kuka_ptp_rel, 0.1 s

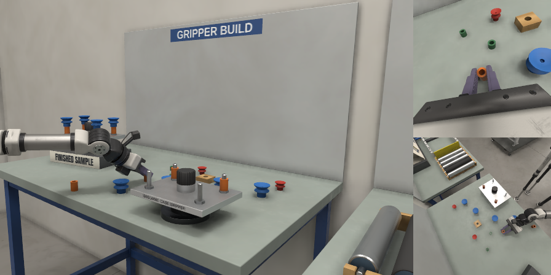R joints -70 85 93 102 129 44 -45, 898 156 29, 80 -4 -60, -4 -100 0, 20. Torso joints 580. Base. Camera 167 -689 335, 77 61 -16, 62 -78 2

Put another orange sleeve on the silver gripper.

PTP_REL {A1 -0.01, A2 0.75, A3 -0.64, A4 0.12, A5 -1.09, A6 0.43, A7 0.31}
GRIP(0.5)
